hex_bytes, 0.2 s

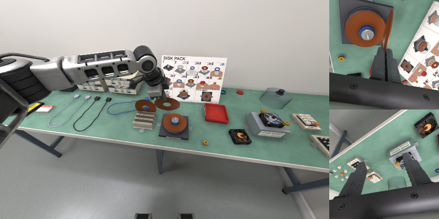R 513 231 114, 14 96 26, -88 0 48, 64. L -3 324 391, 27 93 26, 10 -30 95, 1. Base. Head 0 46. Camera 535, 0 72 70, 100 0 0

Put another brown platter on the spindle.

8008008008008008006C07767BC8A564B840852FF0800800800800800
